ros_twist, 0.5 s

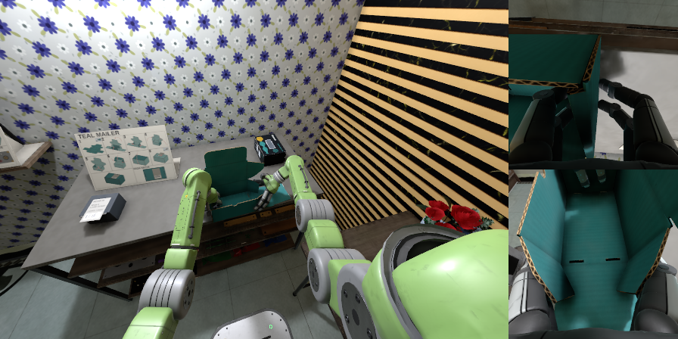R 600 -162 831, -2 77 -64, 100 3 0, 126, tips 18 -69 148, 18 74 146, -18 64 149, -18 -64 149. L 600 47 851, 26 -4 -96, -3 100 -4, 12, tips 19 14 144, 18 -14 142, -18 -12 144, -18 15 144. Base. Camera 112 -24 1523, 69 -20 -70, -28 -96 0

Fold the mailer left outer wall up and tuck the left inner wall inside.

right_twist: {linear: {x: 0.000, y: 0.000, z: 0.000}, angular: {x: 0.00, y: 0.00, z: 0.00}}
right_gripper: {position: 0.112}
right_thumb: {thumb_x: 0.000, thumb_y: -0.003, thumb_z: -0.001}
right_index: {index_x: 0.000, index_y: 0.005, index_z: -0.002}
right_middle: {middle_x: 0.000, middle_y: 0.005, middle_z: -0.003}
right_ring: {ring_x: 0.000, ring_y: -0.009, ring_z: -0.004}
left_twist: {linear: {x: 0.000, y: 0.000, z: 0.002}, angular: {x: -0.02, y: 0.01, z: 0.00}}
left_gripper: {position: 0.000}
left_thumb: {thumb_x: 0.000, thumb_y: 0.001, thumb_z: 0.001}
left_index: {index_x: 0.000, index_y: 0.000, index_z: 0.000}
left_middle: {middle_x: 0.000, middle_y: 0.000, middle_z: -0.002}
left_ring: {ring_x: 0.000, ring_y: -0.002, ring_z: -0.002}
cmd_vel: {linear: {x: 0.000, y: 0.000}, angular: {z: 0.000}}
